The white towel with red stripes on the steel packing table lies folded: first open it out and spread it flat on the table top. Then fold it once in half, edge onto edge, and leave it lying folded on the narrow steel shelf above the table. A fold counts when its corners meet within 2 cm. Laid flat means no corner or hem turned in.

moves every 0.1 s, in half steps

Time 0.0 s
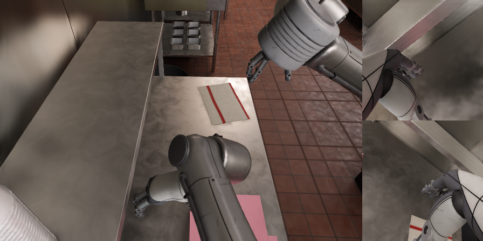C545 R571617417500600500400500504104t509490633i525612635m507613635r489613631e551548354 L490640319500600500600500496104t509510633i525388635m506387635r489387631e535580233

R504498498 L504498498
R503498499
R498500503502502501500 L501498498
R493502512503504502500e489518498
R487506520503506502500e483530504
R482510529505510503500e481538505
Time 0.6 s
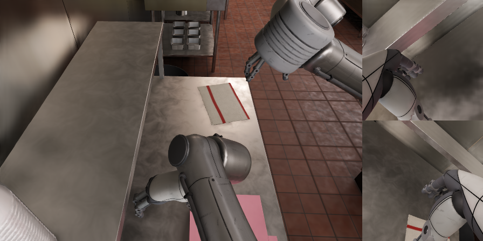C545 R569618420499600501400499507104t509490633i525612635m507613635r489613631e549551355 L490639319500600500600500496104t509510633i525388635m506387635r489387631e535580233

R476512539507512504500e479546508
R474514547509514505500e474556512
R468518556509514508500e471568517
R462522561511514509500e471578517
R459526567513516510500e474588519
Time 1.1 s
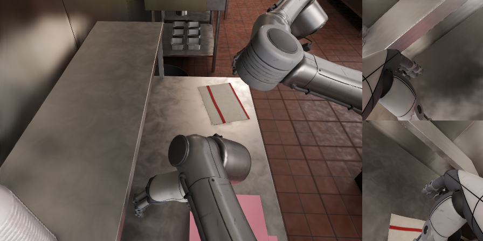C545 R560623434495599509402494519104t509490633i525612635m507613635r489613631e543566361 L490640319500600500600500496104t509510633i525388635m506387635r489387631e535581233

R456528572513516513500e475598522
R453530572512512515500e479606527
R451536573511510516500e486614531
R448542574511508516500e493622531 Le499506502
R447546571508504517500e501630533
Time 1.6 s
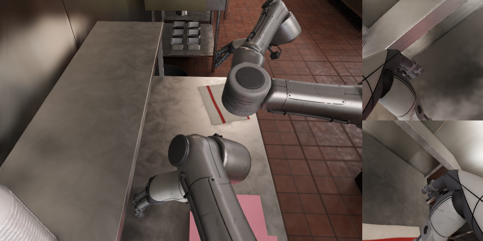C545 R546632455485597519406480529104t509490633i525612635m507613635r489613631e539595370 L490640319500600500600500496104t509510633i525388635m506387635r489387631e535580233

R448554562505502519500e511636532
R449562556502498520500e523640535
R453572546497494520500e535640535
R459582536493492519500e550644537
R468592525486490519500e562642536
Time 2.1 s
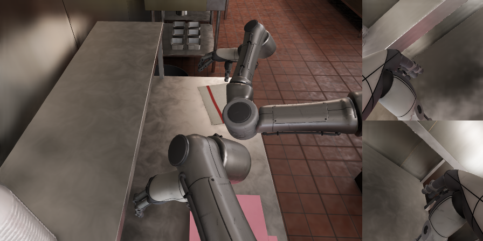C545 R531651470470594516410467527104t509490633i525612635m507613635r489613631e546631381 L490640319500600500600500496104t509510633i525388635m506387635r489387631e535580233

R483598520481488519500e575636539
R505592522479490522500e589630545
R532570532479494527500e600618552
R551540539484496530500e608600557
R552506534494490534500e609582555
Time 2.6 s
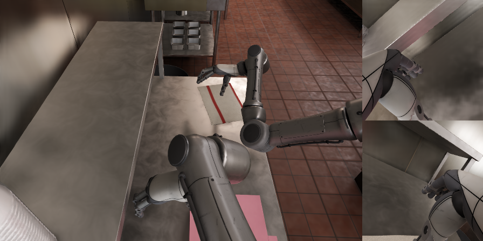C545 R533672477451587496415454527104t509490633i525612635m507613635r489613631e571664394 L490640320500600500600500496104t509510633i525388635m506387635r489387631e535581233

R531476519508478533500e602562551
R501450494523466531500e591546546
R472422473539454528500e581528552
R466406475547454515500e587508572
R491418495538470495500e606492595
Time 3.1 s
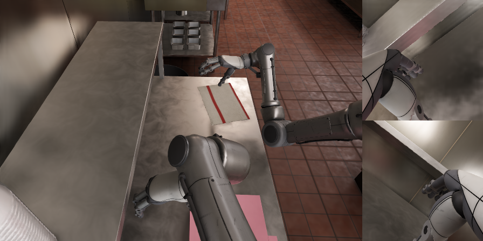C545 R531656476435576496425435485104t509490633i525612635m506613635r489613631e596674410 L490640319500600500600500496104t509510633i525388635m506387635r489387631e535581233

R522444511521488478500e620480599
R532468513512498470500e620468592
R531488503505502468500e611458580
R526504492502502466500e601452569
R522516488499502467500e589446562
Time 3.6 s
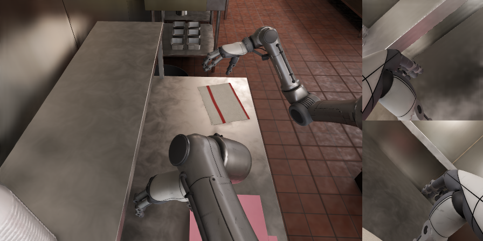C545 R539651478460592503411462476104t509490633i525612635m506613635r489613631e627665433 L490639319500600500600500496104t509510633i525388635m506387635r489387631e535581233

R521526485498502468500e578444553
R525532482498502468500e565444542
R527534483498502473500e555448533
R524534484497504475500e544452527
R523532486497504477500e533458523
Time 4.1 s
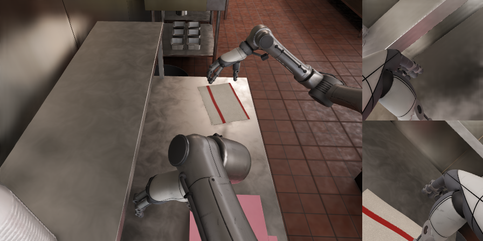C545 R546661474488599501403488479104t509490633i525612635m506613635r489613631e645650444 L490639319500600500600500496104t509510633i525388635m506387635r489387631e535581233

R522526488499502483500e525466517
R517520492498502487500e517474510
R513514494498502492500e507482507
R508506495e502490504
Re496498502
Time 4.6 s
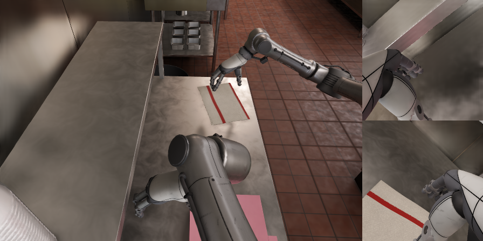C545 R550667472499600500402499481104t509490633i525612635m506613635r489613631e651644447 L490640319500600500600500496104t509510633i525388635m506387635r489387631e535581233

R502496497500500500500
hold
hold
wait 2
R504496498
R505494496
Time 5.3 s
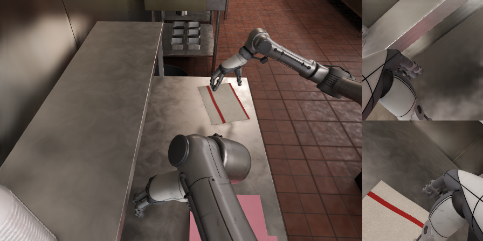C545 R550666472499600500402499481104t509490633i525612635m506613635r489613631e651644447 L490640319500600500600500496104t509510633i525388635m506387635r489387631e535581233

hold
hold
hold
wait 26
R501508498
R501522498
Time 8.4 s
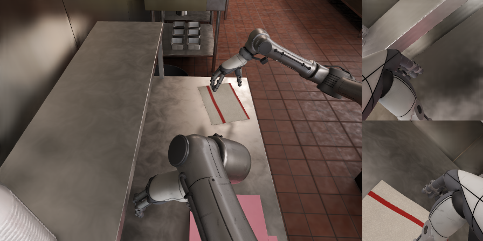C545 R550668472499600500402499481104t509490633i525612635m506613635r489613631e651644447 L490640319500600500600500496104t509510633i525388635m506387635r489387631e535581233

R501540498
R501554498
R500562500
R498564499
R499558497
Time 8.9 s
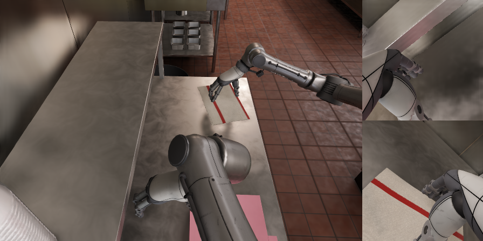C545 R550682472499600499402499481104t509490633i525612635m506613635r489613631e651651443 L490640319500600500600500496104t509510633i525388635m506387635r489387631e535581233

R501546498
R502532497
R504522498
R503516499
R501508498
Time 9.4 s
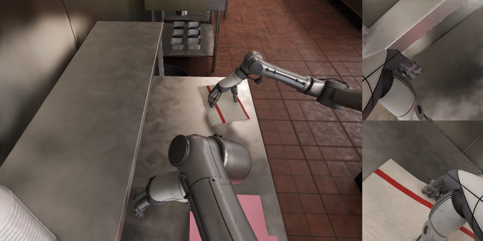C545 R549691472498600500402498481104t509490633i525612635m507613635r489613631e651655441 L490639319500600500600500496104t509510633i525388635m506387635r489387631e535581233

hold
R501506498
hold
hold
hold
R501506487499502497500 L507498504t500499500i500501500m500501500r500501500
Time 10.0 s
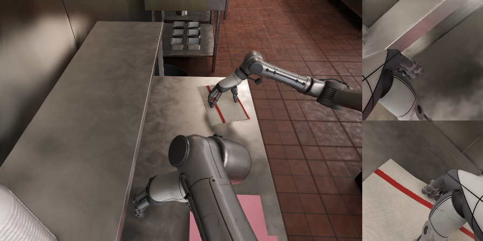C545 R549691472498600500402498481104t509489633i525612635m507613635r489613631e651655441 L490639319500600500600500496104t509510633i525388635m506387635r489387631e535581233

R502506471t500501500m499500501 L513496510t501496501i500504501m500504500r500504500
R501506449499504497500 L522494518t501493501i500507501m500508500r500508500
R499506429499506497500 L530492523t501491500i500509500m500510500r500510500
R497506416499506497500m502499501 L536490529t502490500i500511500m500511500r500511500
R496506411499506497500t500501501e503532476 L537488532t502490500i500510500m500511500r500511500
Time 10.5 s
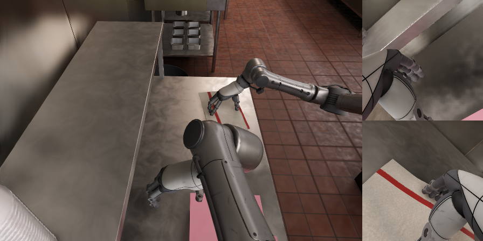C545 R548691456498600501401498486104t509490633i525612635m505614635r489613631e655659437 L497638326500600500600500496082t511498634i525400636m506400635r489400631e535579237

R495506408498506496500e498534473 L537490535t502490500i500510500m500511500r500511500
R495506408498506496500m502498501e495532474 L537492532t502490500i500510500m500511500r500511500
R495506408498506496500 L537490532t502489500i500510500m500511500r500511500
R496506406498506496500 L537490532i500504500m500505500r500505500
R495506408499506497500 L538492533t501497500i500504500m500504500r500504500
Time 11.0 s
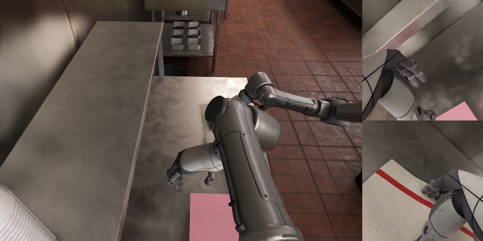C545 R546691432498600501400498493104t509490633i525612635m506614635r489613631e655668430 L507636335500600500600500496054t513484634i525413636m506414635r489414631e535577246

R495506408499506497500 L538492533502500501500t500502500i500501500m500501500
R495506408498506496500m501497501 L537490532t500494499i500506499m500503499
R495506408498508496500e471538463 L537490532t500499500i500502500m500501500
R495506408498508496500e468540460 L538490533t500497500i500502500m500501500
R497506409498506496500e468536460 L537490532t500501500i500499500
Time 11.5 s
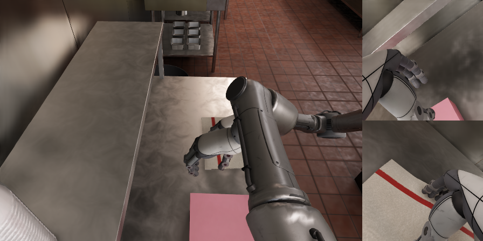C545 R544691408498600501400498500104t509490633i525612635m506613635r489613631e649678421 L517633345499600500600501496049t513482634i525417636m506416635r489416631e537574256

R498506412498506496500 L535492531
R496506418498506496500 L533492527
R496506437 L525492520
R500506458499502497500t500502500 L518494513
R502506478m501497501 L509498505
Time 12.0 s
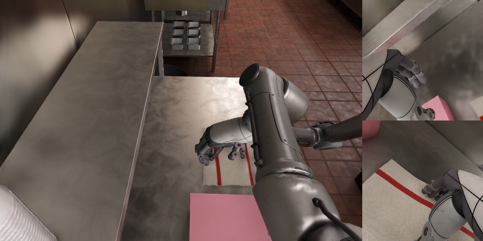C545 R543691393498600501400498504104t509490633i525612635m506613635r489613631e642684412 L523632351499600500600501496049t513482634i525417635m506417635r489416631e538573263

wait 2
Rt500502501
Rt500503501
hold
Rt501503500m501497501 L502496497
hold
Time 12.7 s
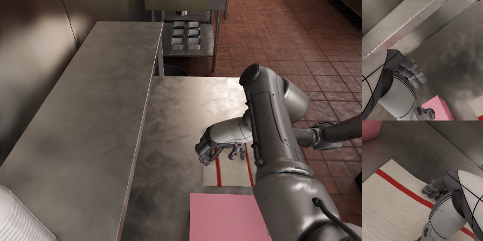C545 R543691392498600501400498504104t509492633i525612635m506613635r489613631e642684411 L524632351500600500600500496049t513482634i525417635m506417635r489416631e538573263

hold
Rm501496501
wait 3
L504498498
hold
hold
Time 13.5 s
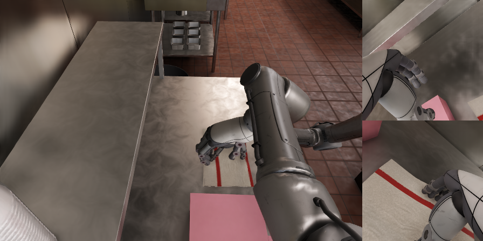C545 R543691392498600501400498504103t509493633i525612635m507613635r489613631e642684411 L524632351500600500600501496049t513482634i525417635m506417635r489416631e538572263

R504496498t501507502i500498500r500498500
R504484498t501509501i500494500m500493500r500494500 L501500498
R501470503t502511501i500491501m499492500r500491500 L503504499
R500460507t502510500i500490500m499491499r500489500 L504510500
R497464517t502509500i500490500m500490500r500489500 L506522506
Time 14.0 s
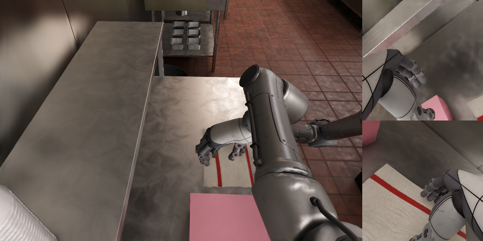C545 R543685393499600500400499504079t511506634i525601636m506602635r489602631e638683414 L524634351500600500600500496049t513482634i525417635m506417635r489416631e538573264

R493476526t502510500i500490500m500489500r500489500 L507534511
R492486533t502510500i500490500m500489500r500489500 L508544517
R490492536t501503500i500489500m500489500r500489500 L508550517
R490494536t500502500i500490500m500494500r500495500 L508550517
R491494537t500502500i500496500m500495500r500495500 L508550517
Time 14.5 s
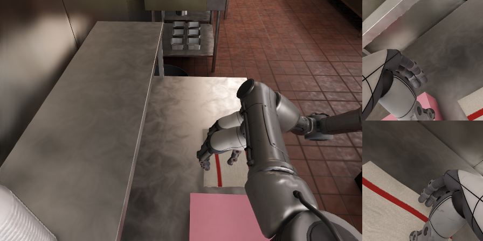C545 R539682403499600500400499504055t513515634i525585636m506587635r489588631e637679419 L526647357500600500600500496049t513482634i525417635m506417635r489416631e538580270

R491494537i500497500m500496500r500497500 L508550517e501538524
R489494538t500499500i500499500m500499500 L508548517e502542527
R489494538t501515498i500490499m500495499r500498500 L508550517
R491492537t500501500i500499500m500499500 L508550517
R491492537t500508499i500496500m500497500 L509550515
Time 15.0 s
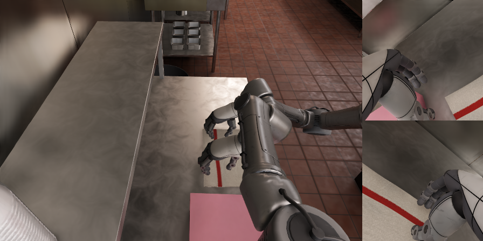C545 R536681414500600500400500504042t514523634i525580635m506583635r489584631e636676423 L527661362500600500600500496049t513482634i525417635m506417635r489416631e539589276

R490492536t499494500i500505500m500501500 L510550518
R490494536t499496500i500503500m500501500 L508550517
R490494536 L508548517
R491494534 L508546517
R492494533 L508542514
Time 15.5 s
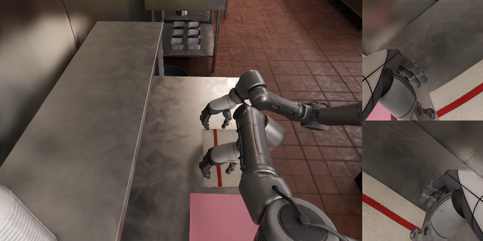C545 R533680424499600500400499504049t513518634i525583635m506584635r489584631e635672427 L529675367500600500600500496049t513482634i525417635m506417635r489416631e542598283

R495494523 L506532509
R498496515 L506520506
R499496506 L503508502
hold
L502498497
hold
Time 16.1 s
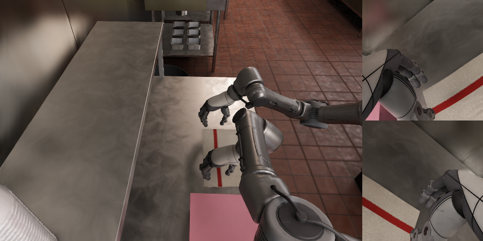C545 R532680427499600500400499504049t513518634i525583635m506584635r489584631e634671429 L530679369500600500600500496049t513482634i525417635m506417635r489416631e543601285

R504500498 L502500497
R504510498 L502510497
R503522495 L502524497
R503534495 L502536497
R501540494e509522477 L500542496499502502500
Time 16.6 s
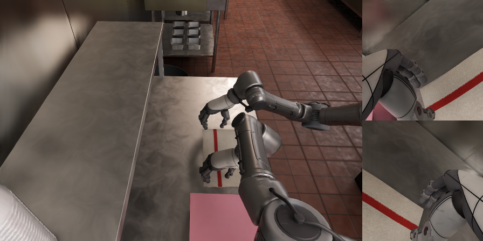C545 R532684427499600500400499504049t513518634i525583635m506584635r489584631e636673427 L530685368500600500600500496049t513482634i525417635m506417635r489416631e543604286

R503538495500502500500 L502536497
R503528495 L502528497
R502516497 L502516497
R503508499 L502510497
R501508498
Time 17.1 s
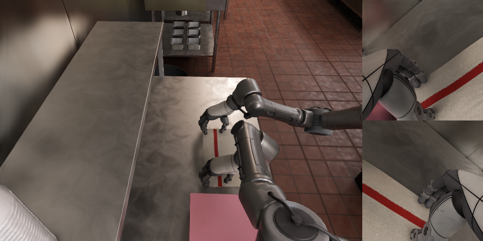C545 R533691426499600500400499505049t513519634i525584635m506584635r489584631e638676424 L530691368498600500600502495049t513482633i525416635m506417635r489416631e544608286

R501508498 L501508498t500500501
Lm500499501
hold
Rt500501500i500499500m500499500r500498500 Lt500499500i500501500m500501500r500502500
Rt501505500i500495500m500495500r500495500 Lt501496500i500505500m500505500r500505500
Rt501508500i500492500m500492500r500492500 L504508498t501492500i500508500m500508500r500508500e501514498
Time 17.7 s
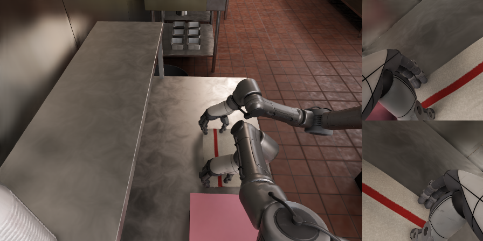C545 R533691426499600500400499505046t513519634i525581635m506581635r489581631e638676424 L530691368499600500600501495046t513481634i525419635m506419635r489419631e544608286

R504508498t502511500i500489500m500489500r500490500 Lt502489500i500511500m500511500r500510500
Rt502510500i500488500m500489500r500489500 Lt502489500i500511500m500511500r500511500
Rt502509500i500488500m500489500r500488500 Lt502489500i500511500m500511500r500511500
Rt501509500i500495500m500494500r500495500 Lt500499499i500503500m500501500r500505500
Rt501509500i500495500m500496500r500495500 L501510498t502481495i499510497m500504498r500504500
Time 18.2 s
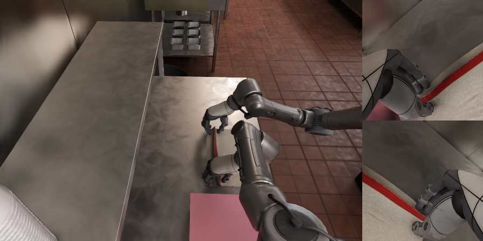C545 R533691426499600500400499505019t516532634i525567635m506567635r489567631e638676424 L530691368499600500600501495025t515472634i525431635m506432635r489433631e544609286

Rt500505499i500496499r500496500 Lt504464486i498519493m500509496r500504500
Rt502521492i498485495m500492497r500493500 Lt506454479i497525490m500514495
Rt504536482i497476490m499487495r500494500 Lt503468483
Rt504535482i497478490m499488495 Lt503472484i497519492m499508497r500503500
Rt503531484i496481491r500498500 Lt503473485i497520492m499508497r500503500
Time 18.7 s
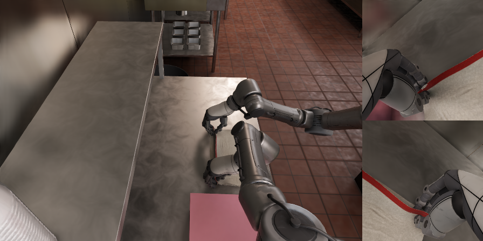C545 R533691426499600500400499505002t517542631i525559633m506561633r489559632e638676423 L530691368499600500600501495000t519452629i525438633m506440632r489438632e544609286

Rt503528487i494485494m500491497r500498500 L504504498t502475487i497519493m499508498r500503500
R504504500t502524490i500484494m500493498r500498500 L506506499t502479490i496517494m500507498r500503500
R507504500t501520492i502486495r500497500 L508506498t501484493i494514495m500507498r500504500
R510506499t501515494i500488496m500494498r500497500 L509506496t500490497i496510497m500505499r500504500
R508506498t500509498i499491498m500495499r500497500 L509506496t499496499i498508498m500503500
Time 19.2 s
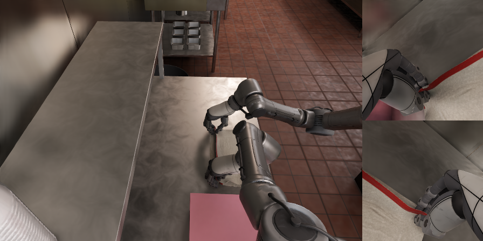C545 R534691426499600500400499505001t517542632i524559634m506560634r489556632e639676423 L531691368498600501600502495000t519452630i525438635m506441634r489443632e544609286

R508506498t500505499i500493499m500497500 L509508496t499499501i499506499m500502500
R510508499t500503500i500495499 L509508496t499502501i499505499m500501500r500501500
R510508499t500502500i500496499r500498500 L509508496t499503502i499504499r500501500
R510508499t500501500i500497499 L511508497t499504501
R510508499t500501500m501498500 L511508497t499504501i500503499r500501500
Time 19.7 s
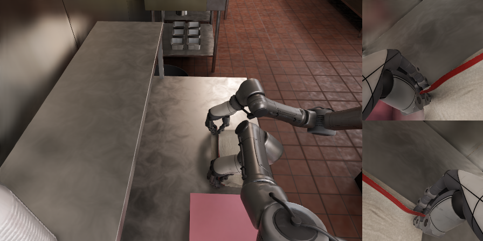C545 R535691426499600500400499505003t517539633i525558635m506559635r489553632e641676423 L532691368498600500600502495000t518456632i525440635m506442634r489444632e544609286

R510508499t499500500i500498500 L511508497t499503501i500501500m501500500
R508508498m500499500 Lt499503501
R508508498t500499501 L510508499m500499501
R508508498 L511508497t499503501
R508506498 L509506496
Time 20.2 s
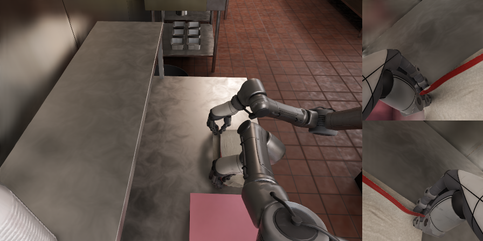C545 R537691426499600500400499505004t517538634i525558635m506559635r489553632e642676423 L534691368498600500600502495001t517458633i525440635m506442635r489445632e544609287

R507504500m500499500 L507502497
R506496499r500499500 L506496499
R504490498m500498500 L504488498
R503482499t500501500 L504482498
R502478497 L502478497
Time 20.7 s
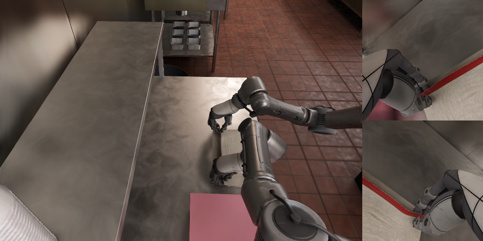C545 R537688426500600500400500505004t516537635i525557635m506558636r489552632e642675424 L535688368499600500600501495003t517460634i525440635m506441635r489445632e544607287

R502482497i500498500 L502482497
R501488498 L501490498
Rt500502499m500498499 L501496498
R501496498t500503499
hold
hold
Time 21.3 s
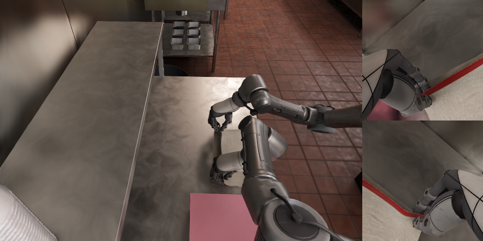C545 R537686426499600500400499505004t516537634i525556636m506557636r489552632e641674425 L534687368499600500600501495004t517461634i525440635m506441635r489445632e544606286

hold
Rt501513496i498493497m500496498 Lt501490497i499505498m500502499
Rt503528489i496485493m500491496 Lt503475490i498513495m500507497
Rt506542478i494477488m499487493 Lt505462480i496521490m500511494
Rt506545474i495475486m499486492 Lt505461477i496523489m499512494r500501500
Rt506544475m499486492 Lt505461477
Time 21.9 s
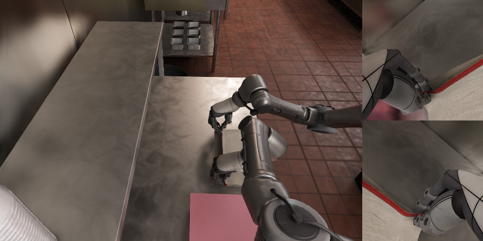C545 R537686426499600500400499505000t517541634i525555635m507556635r489552632e641674425 L534687368499600500600501495000t518455633i525442635m506444634r489445632e544606286

Rt506544475 Lt505461477i495524488m499512494r500502500
Rt506544475i494474486m497485493 Lt505461476m500512494
Rt506544474i494473486 Lt505461476i495526487r500502500
R503496499t506544474m497484492 L504496498t505461476
R504494498t506544475 L504492498t505461476
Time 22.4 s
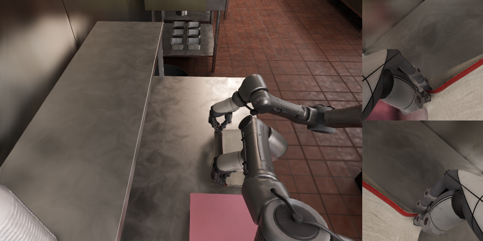C545 R537686426499600500400499505000t517541634i525555636m506555636r489552632e641674425 L535686368499600500600501495000t518454633i525442635m503446634r489449631e544606286

R507486497t506545474i493472485 L507484497t505461476
R510476499t507545474 L509476496t505461476
R510474499t507546474 L509474496t505461476
R509478496t507546474m496485492 L508478498t505461476
R507484497t507546474 L508486498t505461476
